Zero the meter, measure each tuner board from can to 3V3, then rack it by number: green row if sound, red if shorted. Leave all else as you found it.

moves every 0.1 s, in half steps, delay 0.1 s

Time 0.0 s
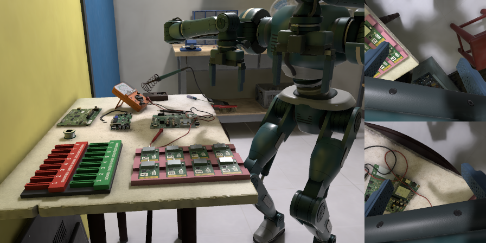C519 R536564522500600499571499429110e491520581 L570544436500600500570500429110e644500433

hold
B501501498
B502505491
B504510481
B507514472
B510519464
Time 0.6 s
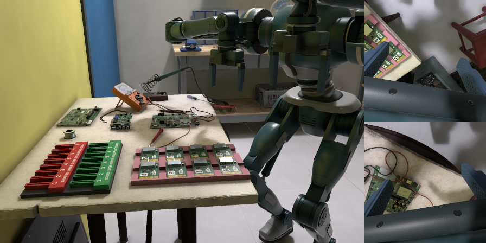C519 R536564522500600499568499427110e493520582 L566543435500600500568500426110e641500430

B512523455
B514527448
B516529442
B518532436
B519534431
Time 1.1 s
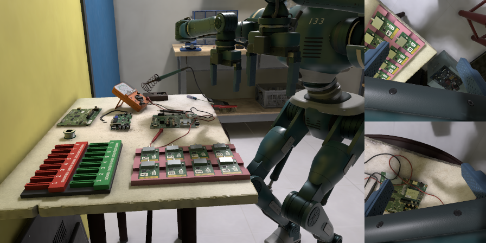C519 R534564523500600499553499415110e502520589 L549543432500600500553500415110e623500414

B520536429
B520536427
B521537426
B521537426
B520536429
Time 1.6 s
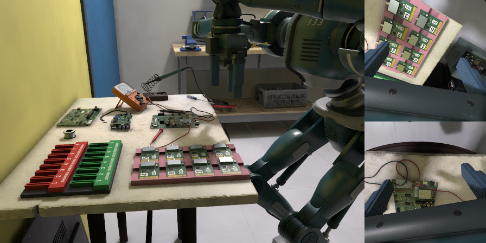C519 R533564525500600499529499404110e519520597 L523543433500600500529500404110e590500397

B519534432
B518532436
B516529440
B514526447
B512523454
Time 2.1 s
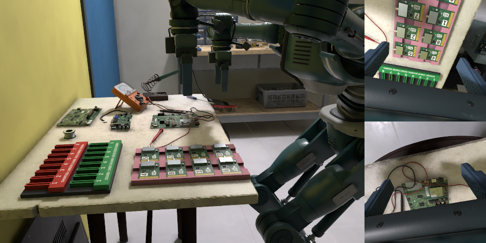C519 R532564526500600499505499400110e537520600 L500544440500600500505500400110e556500389

B510520462
B507515470
B505510480
B503505489
hold
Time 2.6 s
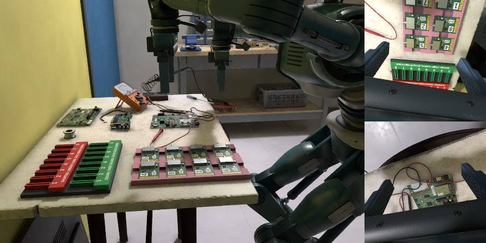C519 R532564528499600499494499400110e546520600 L490544446500600500494500400110e538500388

hold
hold
hold
L495504503501502502500
L488508507503506505500
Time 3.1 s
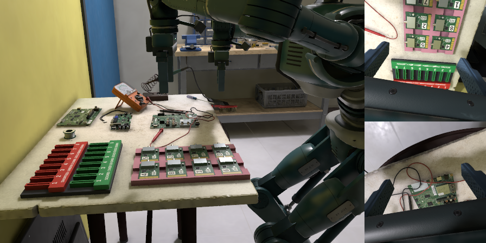C519 R532564528500600499494499400110e546520600 L490544446500600500493500400110e537500388

L479514512505512509500
L470520516505516513500
L461524524508522516500
L452528529508528521500
L447532532508532525500
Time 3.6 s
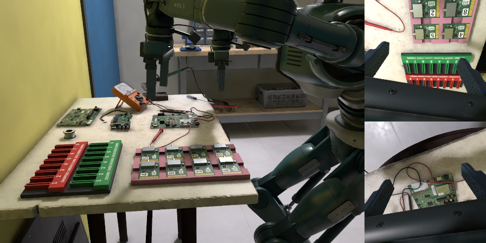C519 R532564528499600499494499400110e546520600 L482548450489599506479504402110e535503389

L441534538509538530500
L435534544507544535500
L433534547505548539500
L433532552503554545500
L433530559500558551500
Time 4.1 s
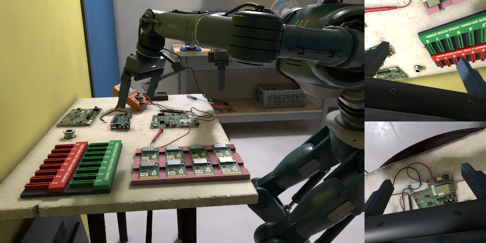C519 R532564528499600499494499400110e546520600 L466557461466592520443497418110e532510391

L438526563499562557500
L446522570497566560500
L455518573493568565500
L469516580489568572500
L481510584488570577500e496548512
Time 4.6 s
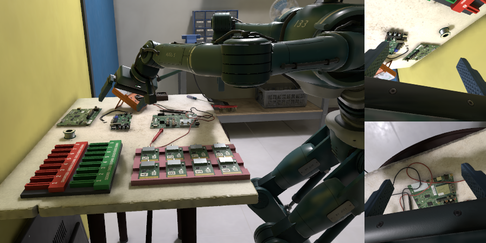C519 R532564528499600499494499400110e546520600 L451563479442567546419455463110e529521394

L488486589484570586500e492540519
L498458597481570596500e491532524
L512444598479566601500
L515434575482556597500
L518436550482548590500
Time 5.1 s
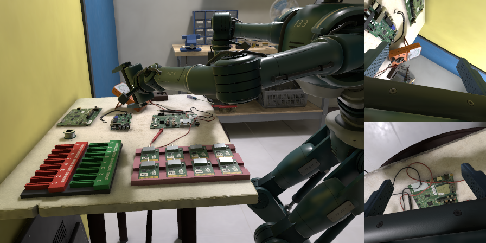C519 R532564528499600499494499400110e546520600 L451556503441526576475404514110e527530400

L526440536481546584500
L539458535478548581500e495492510
L550480533475548575500e496498509
L556502527472548570500e496498509
L557516517469548565500e496498509
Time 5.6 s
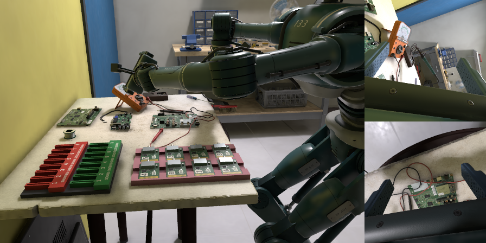C519 R532564528500600499494499400110e546520600 L460545513467508594554420526110e525529403

L555532506466548560500e495492510
L551544500466546556500e496492509
L546552491465544551500e495494510
L538558482464542545500e496494509
L530560473464540538500e498498508
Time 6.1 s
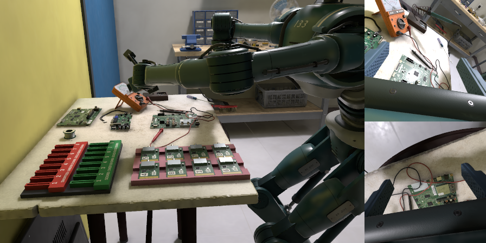C519 R532564528500600499494499400110e546520600 L474555513499529596594467511110e524527406

L524558467466536532500e499496505
L518556464468532528500e497496507
L511548463471528525500e497496507
L507540465472524519500e499494505
L505536466476520514500e497494507
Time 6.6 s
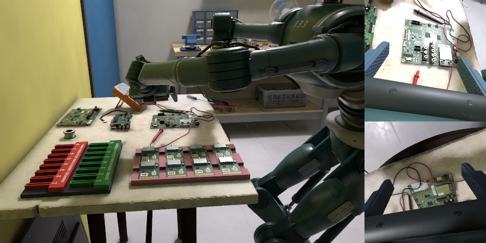C519 R532564528499600499494499400110e546520600 L479570504514558580599494487110e523526407

L501530471479516512500e499496505
L500522477485512509500
L501514483490508506500
L501510490
L500502496498502501500
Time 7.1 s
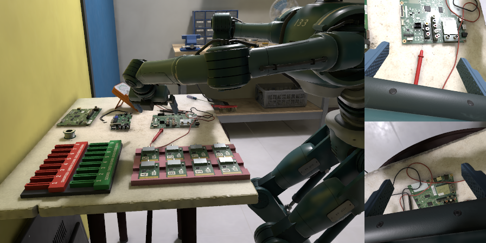C519 R532564528500600499494499400110e546519600 L479576498517570569597500476110e523525408

L500500500
hold
hold
R483502510498512504460 L500508500500498500460
R464504522495524508460 L501518502500498500460
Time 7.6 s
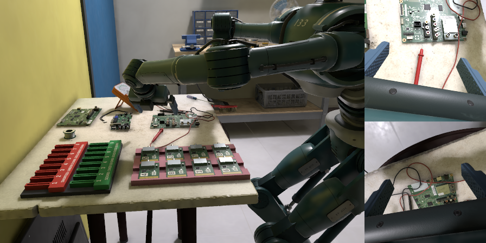C519 R531564528499600499493499400110e546519600 L479576498517571569597500476110e523525408

R454504528492530510460 L501522502500500500460
R449504528493532511460 L499520503500500500460
R450504530493534511460 L498520501500500500460
R450506530493534511460 L499522503500500500460
R450506530491532512460 L501522502500500500460
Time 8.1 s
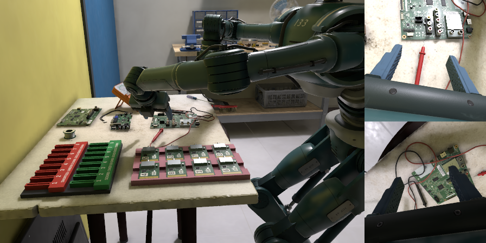C519 R519565535489599495465491407069e552521606 L479582498517571569597500476068e523528409

R450504530493532511460 L501522502498500501460
R450504530493534511467 L500522500498500501464
R449504528493534511500 L498522501
R450504530493532511500 L498520501
R450504530493532511500 L499520503
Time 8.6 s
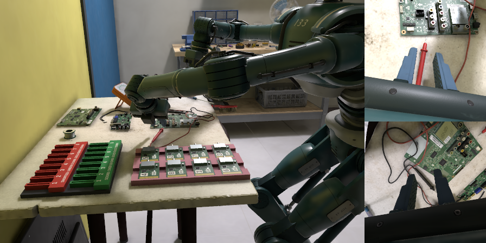C519 R506566544477597493440480422024e557523610 L479587498517571568597500476023e523531410

R450504533493532511500 L501520502
R449504531493532511500 L501520502
R450504530493534511500 L500518500500498500500
R451504532493534511500 L500518500
R455504530493530511500 L500518500
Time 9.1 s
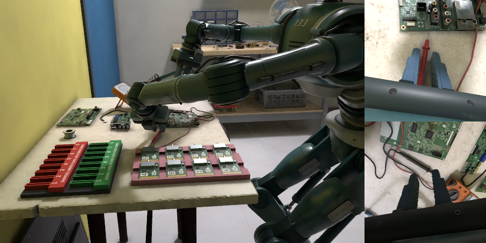C519 R492568552466594495423469445022e559525611 L479592499516571568597500477018e523534411

R463502524495524510500 L501516502
R478502513497514507500 L500510500
R491500505
hold
R500500500500500500500
L500506500500500500482
L500504500
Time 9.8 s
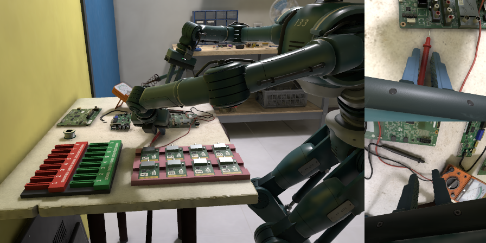C519 R486568556460592497417463458022e559526611 L479594499516571569597500477018e523536412

L500502500
hold
hold
hold
R488500507498508501500 L503472501
R478502513496514505500 L502444503498502501500
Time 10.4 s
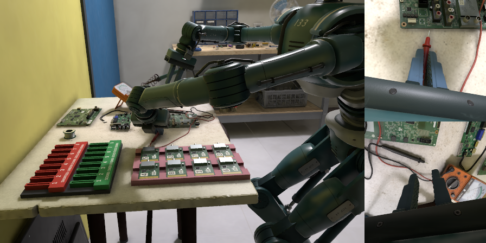C519 R486568556460592497417463458022e559526611 L479594499516571569597501477008e523536412

R473502516495518508500 L496432521496502509500
R472502519495520508500 L492442542494504520500
R470504520496520505500 L488464558491506528500
R470504520496520505500 L486486567490508534500
R468504521495520508500 L488498570491508536500
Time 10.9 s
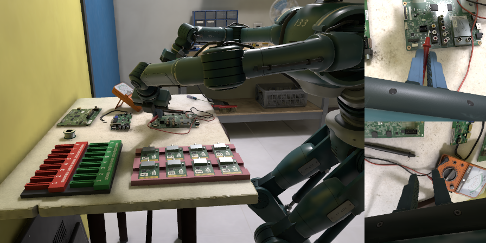C519 R479569561455590501414457473022e558527610 L477581506509575565596512474008e521526415

R470502520495520508500 L488498573491508536500e490468557
R470502520495520508500e492496495 L487498571489508537500
R470502520495520508500 L487498571489506537500
R468500521495522508500 L487496571490506538500
R470502520495522508500 L487496571489508537500
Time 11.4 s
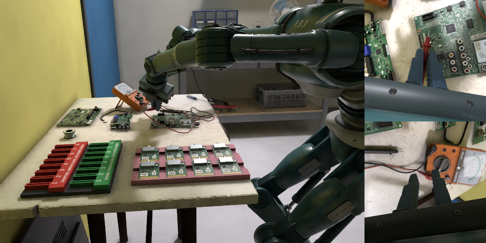C519 R471569567450587506413451491022e557527609 L474581525488581558585539465008e519518431

R470504520495520508500 L487496571491508536500
R470504520497520507500 L487496571491506536500
R472502519497520507500 L488506566492506533500
R474502518497518507500 L489516556491506528500
R475502517497516507500 L493532535495504519500
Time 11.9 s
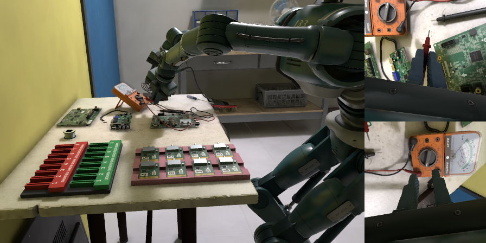C519 R463570572447584512417446510022e554528607 L471580544465578553566560455008e521513451

R479502515496514505500 L498536515
R487500510 L499526503499500503500
hold
hold
R499500498501502502500
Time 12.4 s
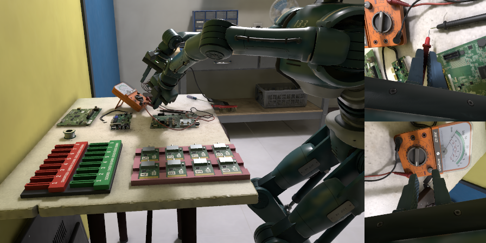C519 R459570575446583515420444519022e552529606 L470587549459576551560564452008e523517458

hold
R500500500500500500500
hold
hold
L502508508501504497500
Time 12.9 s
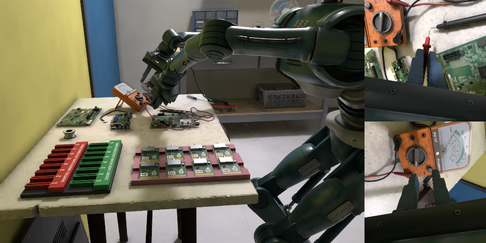C519 R459570575445582516420443519022e552529606 L470587549459576551560564452008e523517458

L504514514504506495500
L504518511
L501516506
L501510502
hold
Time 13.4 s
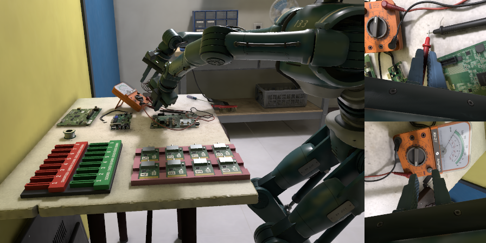C519 R459570575445582516420443519022e552529606 L471590551462576554560564452008e523521459

hold
hold
hold
hold
hold
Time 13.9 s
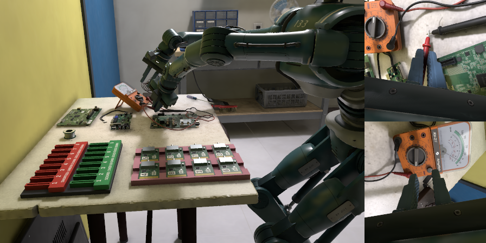C519 R459570575445582516420443519022e552529606 L471590551462576554560564452008e523521459

R489514509500500500497
R478528518
R474536523
R475536524501502502500
R479528520
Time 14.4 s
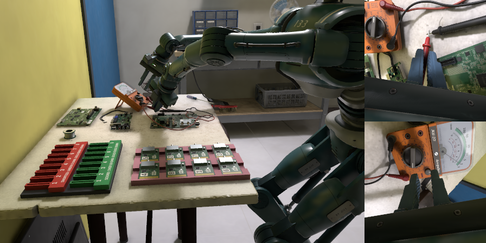C519 R455575578445582516420443519019e551531604 L471590551462576554560564452008e523521459

R484522512
R487516505
R490514503
R494508501
hold
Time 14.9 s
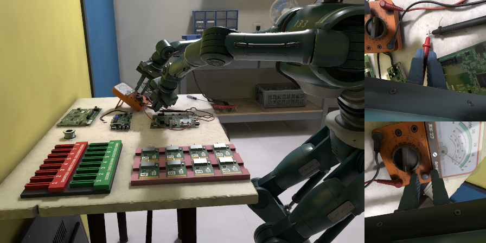C519 R451581582445582517420443519019e550533602 L471590551462576554560564452008e523521459

hold
R500500500500500500481
hold
hold
hold
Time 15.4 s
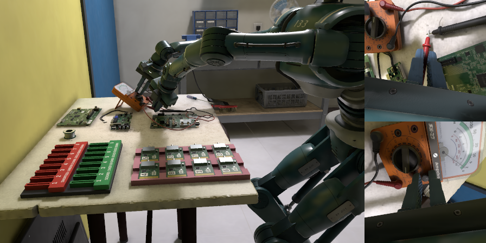C519 R451581582445582517421442519012e549534602 L471590551462576554560564452008e523521459

hold
hold
R500498500492512502500
R500498500483526506500
R500498500472542508500
R500498500462554511500
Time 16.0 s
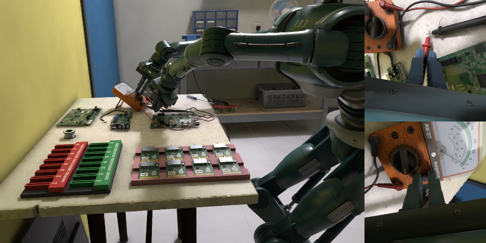C519 R451581582445582517424442530011e550534602 L471590551462576554560564452008e523521459

R502500499459562513500
R500500500456566512500
R499498498456566512500
R499500498456566512500
R499500498458562511500
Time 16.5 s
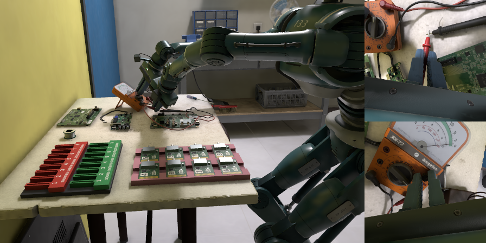C519 R451581582445582517462457582011e550538601 L471590551462576554560564452008e523521459

R500500500461556512500
R500500500470542509500
R500498500480528505500
R499500498490514503500
hold
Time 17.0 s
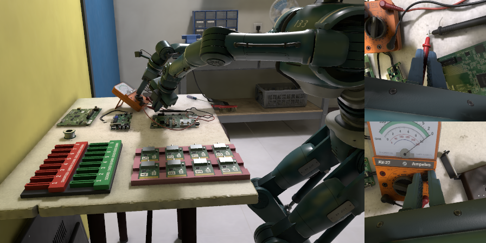C519 R451581582445582517506484599011e550541600 L471590551462576554560564452008e523521459

R501500497498500501500
hold
hold
hold
hold
L499474498499498498500
